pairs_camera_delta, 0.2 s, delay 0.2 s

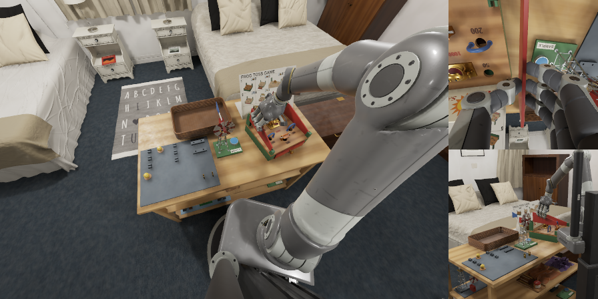R 190 -137 780, -20 37 90, -92 24 -31, 0, tips 0 -12 176, 30 10 178, 0 11 178, -30 12 178. Camera 837, 0 -53 -85

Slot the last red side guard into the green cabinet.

position x=+25 y=-31 z=+20 rotation rx=+1.9 ry=-2.8 rz=-4.5 thumb thumb_x=+0 thumb_y=+28 thumb_z=-16 index index_x=+0 index_y=-15 index_z=-7 middle middle_x=+0 middle_y=-17 middle_z=-8 ring ring_x=+0 ring_y=-15 ring_z=-7
